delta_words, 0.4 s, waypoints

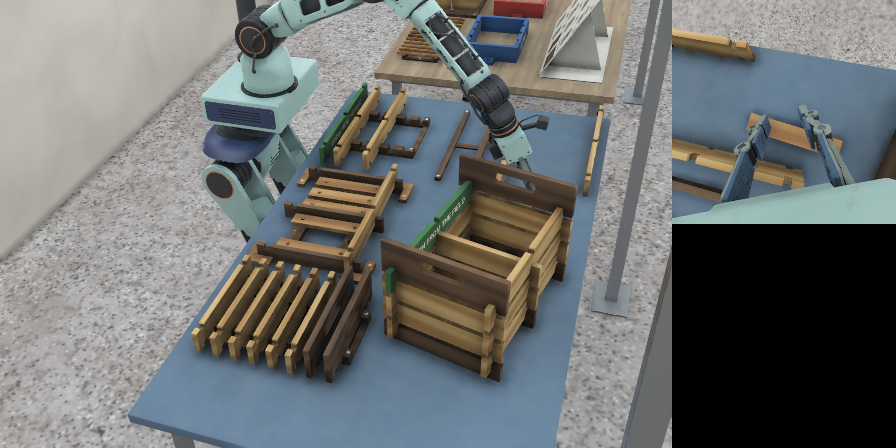R 388 1074 1491, 41 91 1, 10 -4 -99, 48. Base. Camera 1944, -4 61 79, 100 7 0

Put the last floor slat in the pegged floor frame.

R left 2 up 1 away 8 tipnear 3 ccw 23 tipleft 9 B500500500
